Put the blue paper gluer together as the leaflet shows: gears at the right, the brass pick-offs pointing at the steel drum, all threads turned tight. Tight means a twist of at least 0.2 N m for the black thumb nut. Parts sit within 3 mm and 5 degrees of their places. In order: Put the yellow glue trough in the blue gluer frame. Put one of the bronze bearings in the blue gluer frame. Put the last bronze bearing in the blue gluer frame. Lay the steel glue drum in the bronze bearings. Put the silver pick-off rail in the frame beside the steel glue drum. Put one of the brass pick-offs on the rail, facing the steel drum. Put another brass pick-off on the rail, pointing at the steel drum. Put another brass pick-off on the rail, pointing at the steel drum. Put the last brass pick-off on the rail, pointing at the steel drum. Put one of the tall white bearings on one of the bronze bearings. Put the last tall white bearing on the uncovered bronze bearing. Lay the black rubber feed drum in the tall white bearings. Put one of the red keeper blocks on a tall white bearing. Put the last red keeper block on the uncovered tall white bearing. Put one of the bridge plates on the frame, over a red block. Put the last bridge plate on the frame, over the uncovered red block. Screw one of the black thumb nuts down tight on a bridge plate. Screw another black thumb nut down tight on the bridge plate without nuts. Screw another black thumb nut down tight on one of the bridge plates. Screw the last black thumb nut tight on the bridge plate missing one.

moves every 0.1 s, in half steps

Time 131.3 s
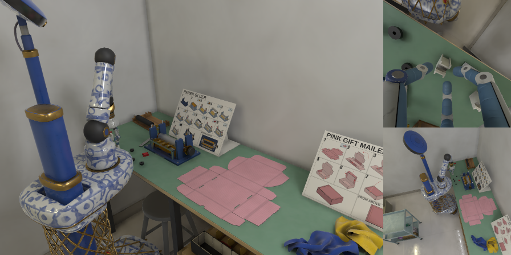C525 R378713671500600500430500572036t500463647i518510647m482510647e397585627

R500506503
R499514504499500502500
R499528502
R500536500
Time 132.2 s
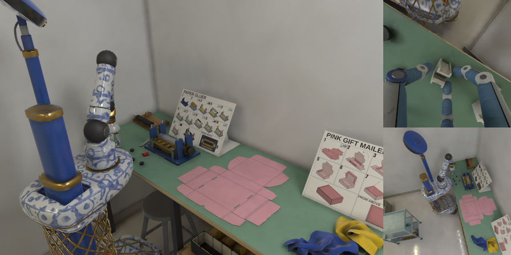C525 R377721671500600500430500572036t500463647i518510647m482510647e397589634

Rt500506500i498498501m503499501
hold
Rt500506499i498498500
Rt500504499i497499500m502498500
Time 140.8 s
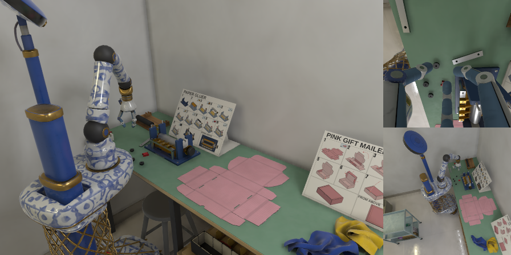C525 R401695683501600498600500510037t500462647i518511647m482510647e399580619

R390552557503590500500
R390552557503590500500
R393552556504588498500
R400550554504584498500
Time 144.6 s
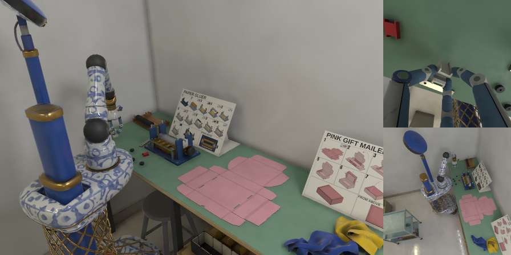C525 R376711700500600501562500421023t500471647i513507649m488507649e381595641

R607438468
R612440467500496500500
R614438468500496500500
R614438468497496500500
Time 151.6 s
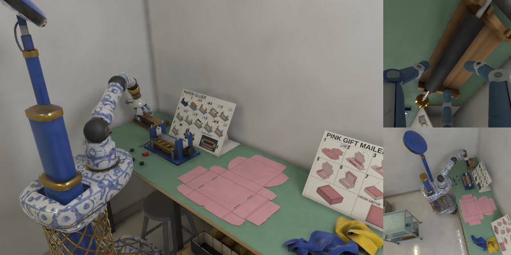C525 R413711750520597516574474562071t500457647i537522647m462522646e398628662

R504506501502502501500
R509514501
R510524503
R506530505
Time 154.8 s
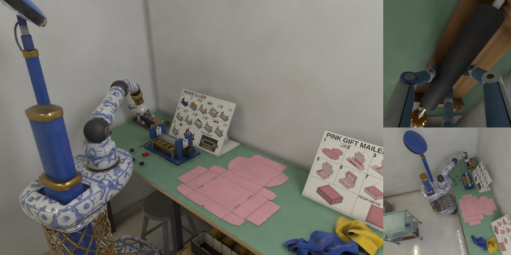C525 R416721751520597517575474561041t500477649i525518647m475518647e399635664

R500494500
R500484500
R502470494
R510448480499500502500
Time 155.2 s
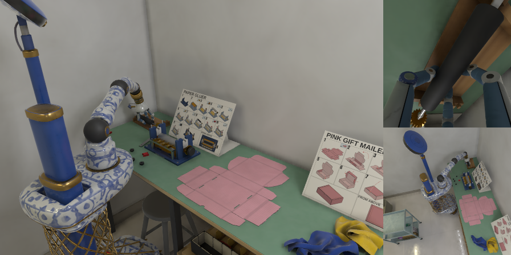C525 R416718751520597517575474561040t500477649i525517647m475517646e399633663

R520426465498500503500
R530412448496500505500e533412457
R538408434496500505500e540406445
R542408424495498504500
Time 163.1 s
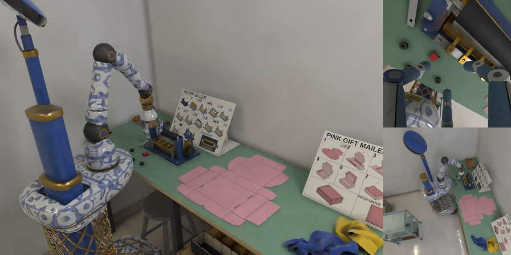C525 R434698651501600501572500431067t500458647i536521647m464521647e403575604

R442570485499584502500e504512532
R457582488500562500500e519522548
R473584493500540500500
R485566497500520500500
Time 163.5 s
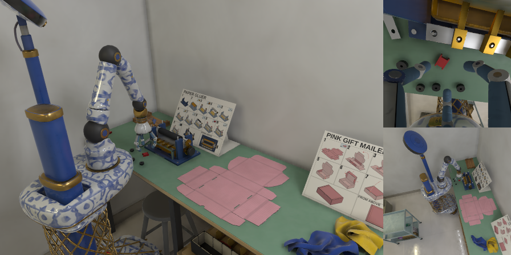C525 R425715649501600500538500408067t500459647i536521647m464521647e406580615

R494542498
R498518499
R501504498
hold
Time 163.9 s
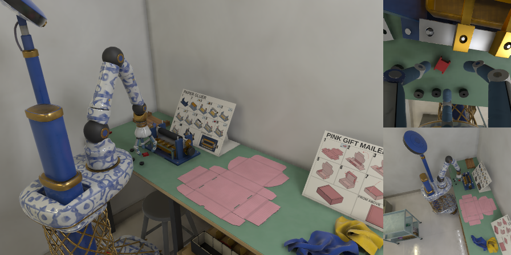C525 R425719649501600500538500407067t500458647i536521647m464521647e408583619

hold
Rt500504500i492495500m509495500
Ri490494501m510494501
Ri490494501m510494501
Ri490494500m510494500
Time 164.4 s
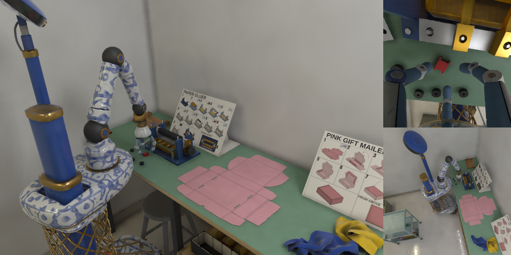C525 R425719649501600500538500407052t500462647i528516647m473516647e408582619

Ri490495499m509495499
hold
hold
hold
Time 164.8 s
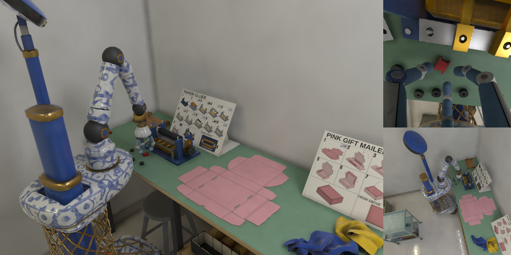C525 R425719649501600500538500407038t500462647i518511647m481511647e408582619

hold
R500512503500502500500
R502524504499502502500
R502528504
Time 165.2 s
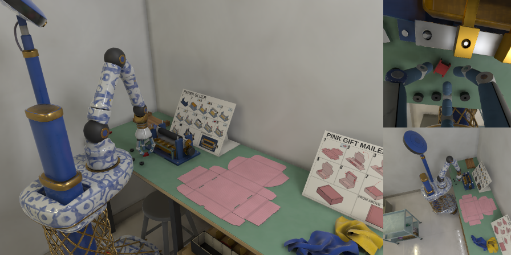C525 R425722650500600499537500407038t500462647i518511646m481511647e409584622

R502526501
R500520500
R500512500
R500506500
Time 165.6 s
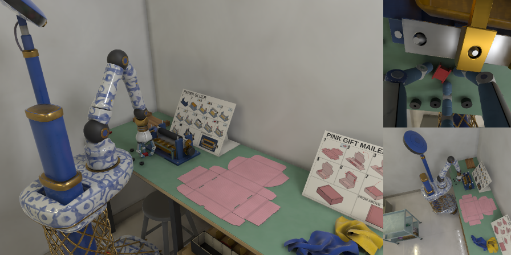C525 R425726650500600500537500407038t500462647i518511646m481511647e412587625

hold
hold
R500498500t500500499
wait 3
Rt500504501i498498501m502498501
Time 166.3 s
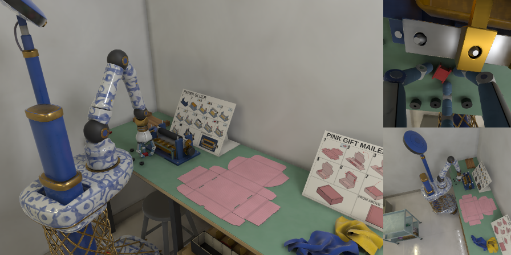C525 R425726650500600500537500407037t500462646i518511646m481511647e412587625

hold
Rt500504501m503499501
Rt500506500i497499500m503499500
Ri497499500m503499500
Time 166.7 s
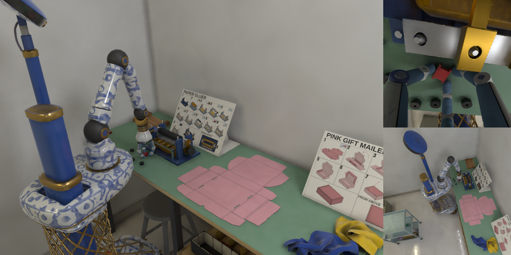C525 R425726650500600500537500407030t500468647i516509647m484509648e411587625

Ri497499500
Ri498498500m502498500
Rt500502499i498498500m502498500
Rt500504499i498498500m502498500
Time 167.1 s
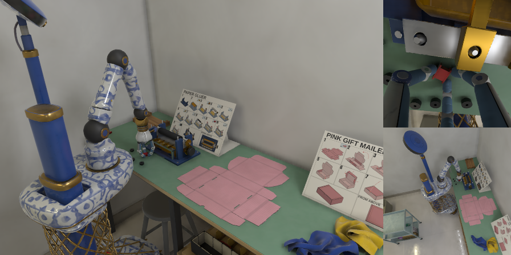C525 R425726650500600500537500407025t500471647i514508648m486508648e411587625

Rt500505499i498498500m502498500
R500500500t500505499i498497500
Rm503497500
R500500500t500505498i497496499
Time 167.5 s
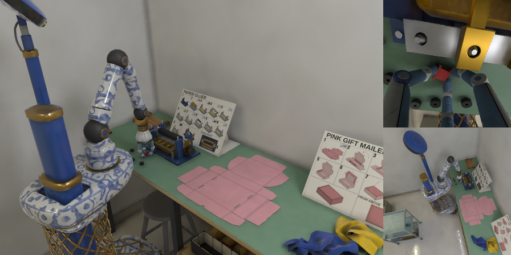C525 R425725650500600500537500407024t500472647i514508649m487508649e411587625

R500490500
R500478500t500500499
R500456500t500499500
R502438504
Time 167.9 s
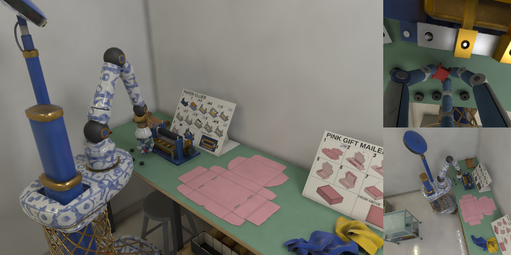C525 R425719650500600500537500407023t500470647i513507649m488507649e409584621

R506420512500496500500t500502500i499497499m501498500
R512410521500492500500t500505499i498497499m502498499
R518400533499488502500t500506499
R523396544499486502500
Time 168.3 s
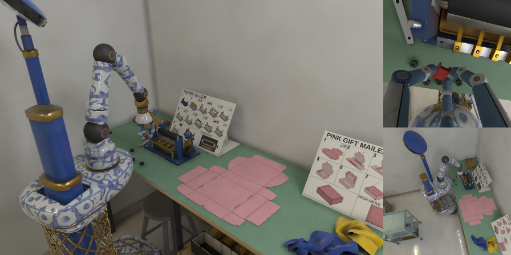C525 R428698655500600500543500410022t500470647i513507649m489507649e402577609

R529408555500482500500
R537428566500476500500
R548458581499472502500
R552488589499470502500e550532558
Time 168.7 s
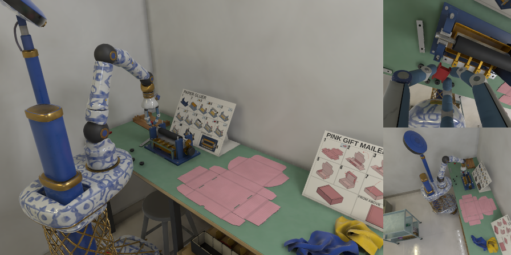C525 R437685670500600500558500419022t500471647i513507649m489507649e403577610

R543514578500474500500
R531526557501480498500
R517530532501488498500
R506526512
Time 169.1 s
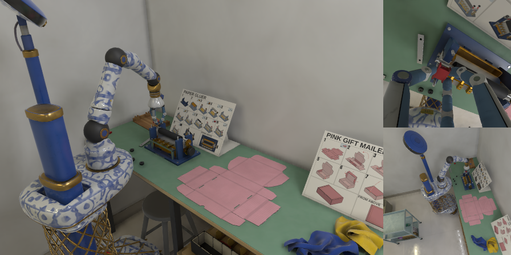C525 R443690681500600499568499427022t500471647i513507649m489507649e411584620

R502514501
hold
hold
R500500500
hold
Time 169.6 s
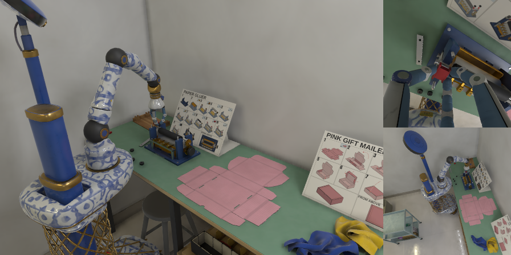C525 R443692680500600499568499427022t500471647i513507649m489507649e411584621

R500504500497498498500
R502506501494498495500
R502512501
R500518500
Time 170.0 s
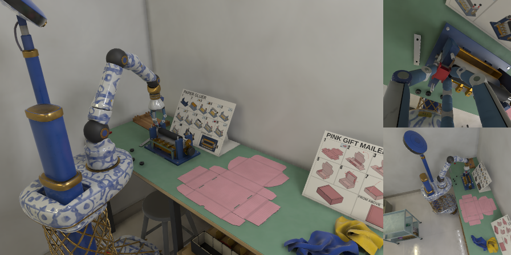C525 R443694681502600497568496427022t500471647i513507649m489507649e411585623

R498520499
R498518499
R500510500
hold
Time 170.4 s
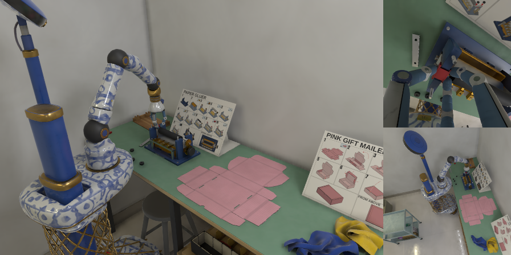C525 R443697681502600497568496427022t500471647i513507649m489507649e412587624

R500500500
hold
Rt500495500i503502500m497501500
Rt500496499
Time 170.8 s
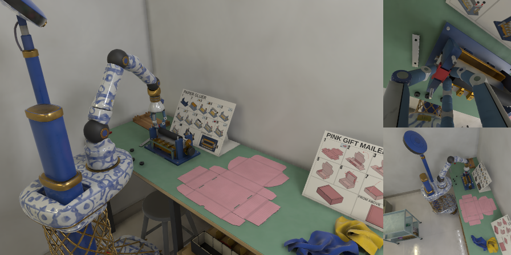C525 R443697680502600497568496427025t500468647i514507649m488507649e412586624

hold
Rt500495500i503501501m497502500
Rt500494501i502501500
Rt500496501i502502500m498502500
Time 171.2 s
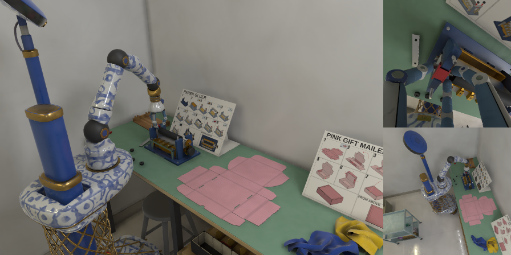C525 R443697680502600497568496427033t500462647i517509649m485509649e412587624

Rt500499500i502502500m497501500
Ri502502500m497501500
Ri503501500m497501500
Ri502501500m498502500
Rm498502500
Ri501501499m498501499
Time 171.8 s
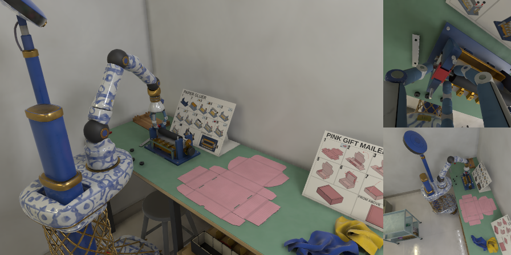C525 R443697681502600497568496427039t500463647i520511649m481511648e412587624

Rm499500499
R500498500i498499498m501499498
R500488500
R500474500
R492458504
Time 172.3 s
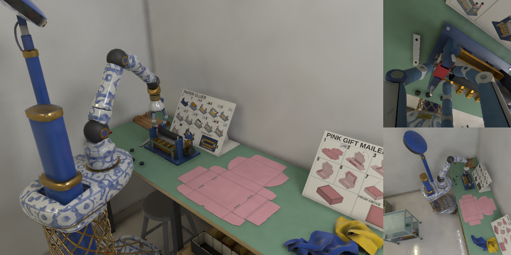C525 R443694681502600497568496427037t500463647i518511647m482510647e411586623

R477452511499498502500
R451462527499496502500
R425482542500494500500
R403508553502492501500
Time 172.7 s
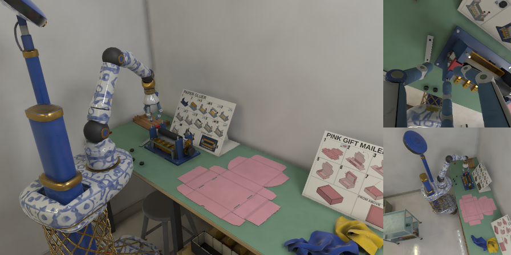C525 R433687686502600497570496429037t500463647i518510647m482510646e406584623

R392528558502492501500
R391542559502492501500
R391548559502492501500e477530552
R389550558502492501500e474536553
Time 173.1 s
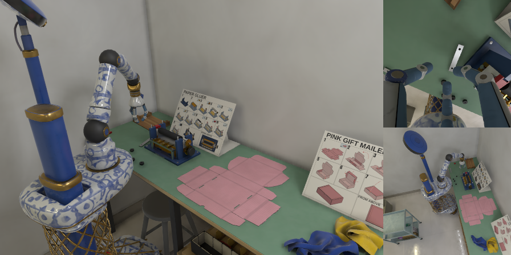C525 R410695699502600497575497433037t500463647i518510647m482510646e400589633

R392550558503492502500
R391550559503492502500
R391550559504492501500
R391550559504492501500
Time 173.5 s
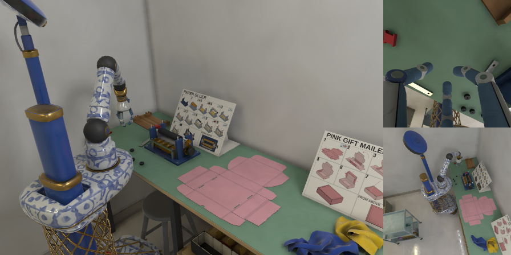C525 R386705712501600499578498438037t500463647i518510647m482510646e392599645

R392550558504492501500
R396548556502492501500
R405544553502492501500
R428534539504494501500
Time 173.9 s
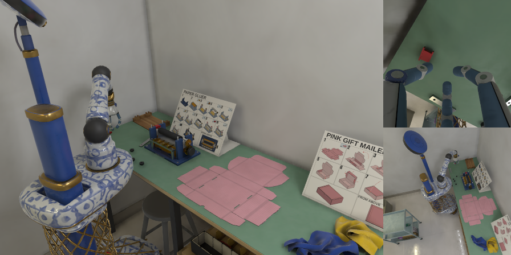C525 R364716724501600499582499443037t500463647i518510647m482510646e380614656

R454522526504496501500
R478508514
hold
hold
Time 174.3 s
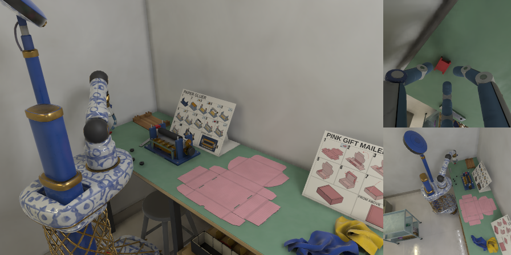C525 R357719728501600500583499444037t500463647i518510647m482510646e376619658

hold
hold
R500512503
R502524504499502502500
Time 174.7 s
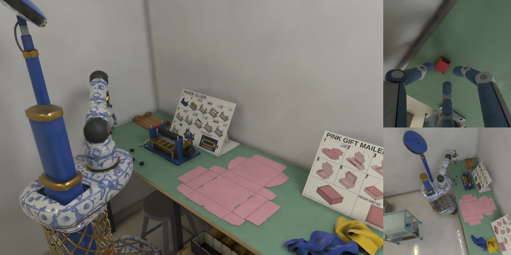C525 R357719728501600501583500444037t500463647i518510647m482510646e376619658

R500528503e509520511
R502524501
R501520498
R500512500
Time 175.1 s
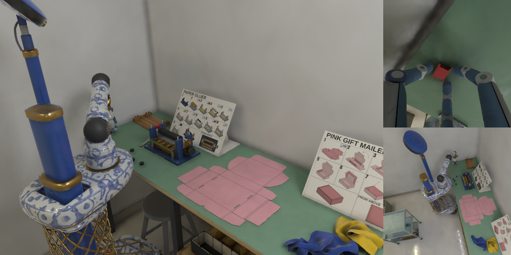C525 R358725728500600500582500443037t500463647i518510647m482510646e377623660

R500504500
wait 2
Ri500501500
Rt500506500m503499501
Ri497499500
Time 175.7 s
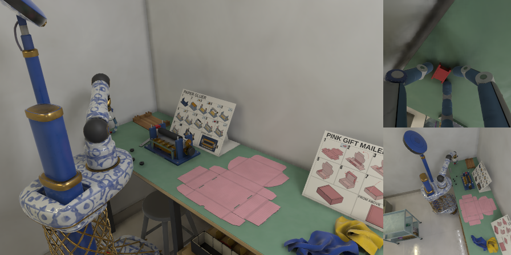C525 R358726728500600500582500443037t500463647i518510647m482510647e377623660

R500500500t500506500
Rt500505500m502498501
Rm502498500
Rm502498500
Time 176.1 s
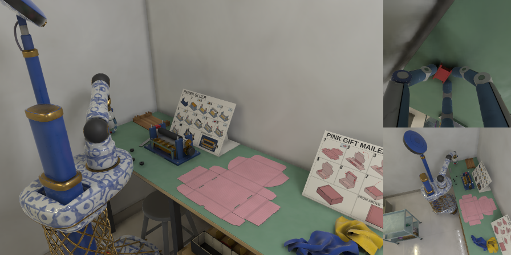C525 R358725728500600500582500443028t500470647i515509647m484509648e377623660

Rm502498500
Rt500502499
hold
Rt500503498
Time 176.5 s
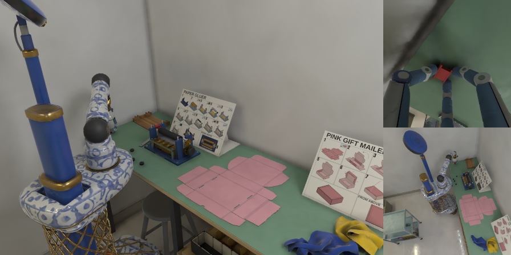C525 R358725728500600500582500443027t500472647i515510647m485509648e377623660

hold
Ri499499500
Rt500502500
R502502501500498500500i498499501
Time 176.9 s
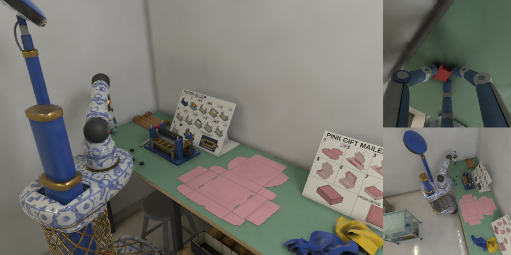C525 R357725728500600500582500443026t500472646i515510647m485509648e377623660

R507492497500496500500t500502501i498499500
R515478489500490500500t500502501
R539460474502474501500
R563448457502456501500
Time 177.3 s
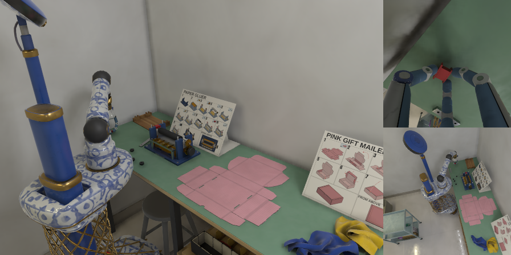C525 R361721726500600500588500452026t500472648i514510648m485509649e380617658

R586440441500442500500
R599438431498432499500
R604438427497428500500
R605438425497428500500
